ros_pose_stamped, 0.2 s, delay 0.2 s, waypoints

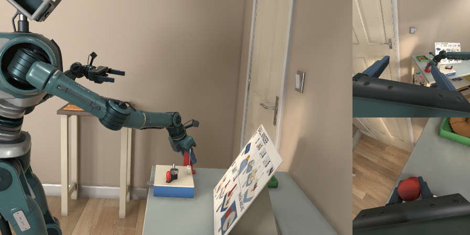R 667 -86 855, 49 20 -85, 37 -93 0, 36. L 421 307 1146, 83 -55 -7, -55 -81 -17, 110. Base. Camera 118 -1557 1363, 30 93 -21, 95 -30 5
right_pose: {position: {x: 0.6670, y: -0.0857, z: 0.8555}, orientation: {x: -0.945, y: -0.179, z: -0.269, w: 0.052}}
right_gripper: {position: 0.0361}
left_pose: {position: {x: 0.4208, y: 0.3073, z: 1.1460}, orientation: {x: 0.679, y: -0.271, z: 0.668, w: 0.139}}
left_gripper: {position: 0.1100}
base: {forward: 0.0000, left: 0.0000, turn_left: 0.000}

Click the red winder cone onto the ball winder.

right_pose: {position: {x: 0.6649, y: -0.0864, z: 0.8935}, orientation: {x: -0.944, y: -0.180, z: -0.270, w: 0.052}}
right_gripper: {position: 0.0229}
left_pose: {position: {x: 0.4208, y: 0.3073, z: 1.1457}, orientation: {x: 0.680, y: -0.271, z: 0.668, w: 0.139}}
base: {forward: 0.0004, left: 0.0002, turn_left: 0.000}
